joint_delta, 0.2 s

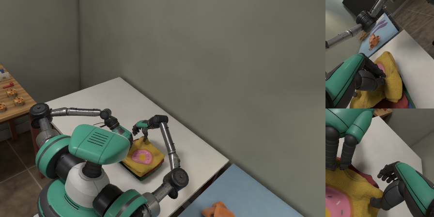R joints 98 10 -68 72 95 -76 -30, 550 114 117, -1 -1 -100, 1 100 -1, 54, tips 15 12 124, 21 81 125, 4 82 125, -12 82 121, -28 84 109. L joints 96 75 -73 129 123 -53 -45, 408 97 126, 11 -26 -96, 0 96 -26, 0, tips 15 -40 125, 22 -52 126, 4 -51 126, -12 -47 121, -28 -49 109. Torso joints 141. Base. Camera -341 -497 1197, 69 39 -61, 60 -78 18

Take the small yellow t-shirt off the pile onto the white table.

R500500501497501499497499t500500500i500500500m500500500r500500500l500500500 Lt506458475i496526487m501511494r500500500l500500500 B500500500
